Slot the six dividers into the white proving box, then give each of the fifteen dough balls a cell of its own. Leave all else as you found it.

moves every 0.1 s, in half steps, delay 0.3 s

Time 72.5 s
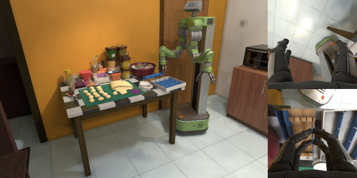C523 R573664765499600500552501415000t518494646i518507646m482507646r482494646e624623819 L655654649500600500426500568126t518574647i518426647m482426647r482574647e655615722

R486500475498462501500
R486502474498462501500
R486500474499462503500
R486498475499460503500
R488498475498460501500
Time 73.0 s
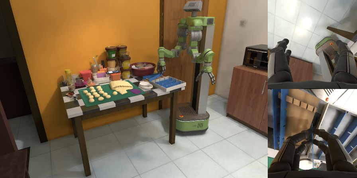C523 R569665757500600500578500438000t518494646i518507646m482507646r482494646e619620813 L655654649500600500426500568126t518574647i518426647m482426647r482574647e655615723

R487500477500462500500
R487500477500462500500
R487498477498462501500
R487498477498462501500
R486500475498460501500
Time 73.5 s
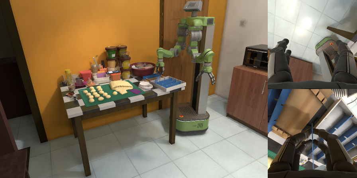C523 R564665750500600500595500470000t518494646i518507646m482507646r482494646e615616808 L655654649500600500426500568126t518574647i518426647m482426647r482574647e655615723

R488500475498462501500
R486498475498462501500
R486498475498462501500e482472475
R486500474500462500500
R486500474498462501500
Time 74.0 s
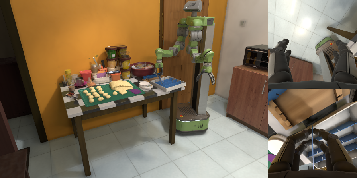C523 R560666743500600499600500506000t518494646i518507646m482507646r482494646e610612802 L655654649500600500426500568126t518574647i518426647m482426647r482574647e655615723

R486498475498462501500
R488498479498464501500
R492498484499474503500
R498498492499488503500
hold
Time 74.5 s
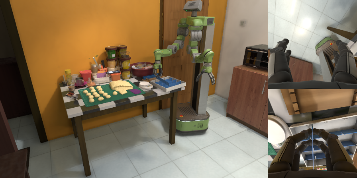C523 R556666735501600499591500541000t518494646i518507646m482507646r482494646e606604795 L655654649500600500426500568126t518574647i518426647m482426647r482574647e655615723

R502498504
hold
hold
hold
R501498502502500499500
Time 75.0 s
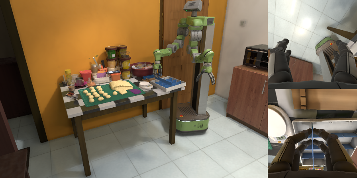C523 R555666733500600499586501552000t518494646i518507646m482507646r482494646e604602793 L655654649500600500426500568126t518574647i518426647m482426647r482574647e655615723

R499498503504498498500
R499498503504498500500
R501498502505500502500
R503502501503500503500
R503504501
R503508503
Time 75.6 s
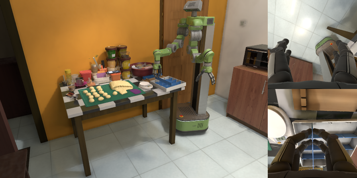C523 R554666733500600501585499552000t518494646i518507646m482507646r482494646e604600792 L655654649500600500426500568126t518574647i518426647m482426647r482574647e655615723

R502506504
R502504499
R503504497
R505506497t500518490m500473483r500525485
R504506500
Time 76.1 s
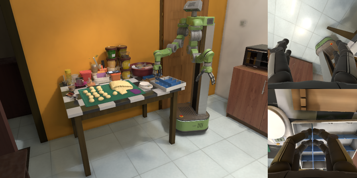C523 R555668733499600503585499552000t518494646i518507646m482507646r482494646e604600791 L655654649500600500426500568126t518574647i518426647m482426647r482574647e655615723

R503506501497500499500
R503508501
R502508504497500499500
R502508504497500497500
R502508504495500498500
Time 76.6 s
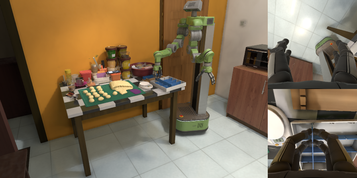C523 R555670732499600503585499552000t518494646i518507646m482507646r482494646e604601791 L655654649500600500426500568126t518574647i518426647m482426647r482574647e655615723

R502508504
R502508504
R501510502
R503510501
R503510503
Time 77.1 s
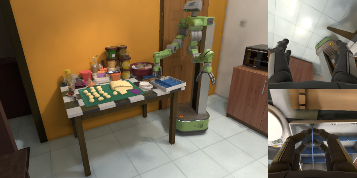C523 R555672733501600500585499552000t518494646i518507646m482506646r482494646e603603792 L655654649500600500426500568126t518574647i518426647m482426647r482574647e655615723

R503508503
R503510501
R501508502
R501508502
R503508501
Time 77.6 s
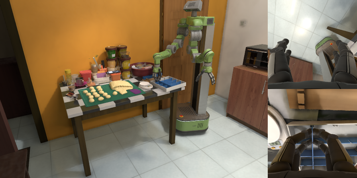C523 R555675733501600500585499552000t518494646i518507646m482506646r482494646e603604792 L655654649500600500426500568126t518574647i518426647m482426647r482574647e655615723

R503506501
hold
hold
hold
R503500503t500510495i500485492m500486493r500514493
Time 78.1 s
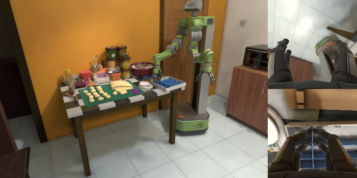C523 R555678733501600499585500552000t518494646i518507646m482506646r482494646e603604792 L655654649500600500426500568126t518574647i518426647m482426647r482574647e655615723

Rt500499500i500499500m500499500r500501500
R503498503i500501500m500501500r500499500
R503496503t500499500i500501500m500501500r500499500
Rt500499500i500502500m500502500r500499500
R501494502t500498500i500502500m500502500r500498500
R501488502t500491500i500509500m500509500r500491500
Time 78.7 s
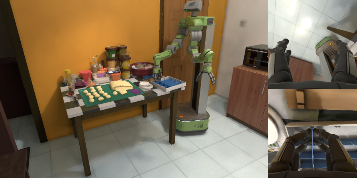C523 R555678733501600499585500552001t518492647i518509647m482508646r482492646e603604792 L655654649500600500426500568126t518574647i518426647m482426647r482574647e655615723

R501482502t500490500i500509500m500509500r500490500
R502476504
R502470504
R502470504m500502500
R503474501498500501500
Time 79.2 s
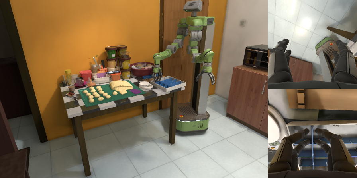C523 R555675733501600499585500552018t518483647i518516647m482516646r482484646e603604792 L655654649500600500426500568126t518574647i518426647m482426647r482574647e655615723

R503484501
hold
hold
hold
R508498523500516500500t500503500i500497500m500497500r500503500
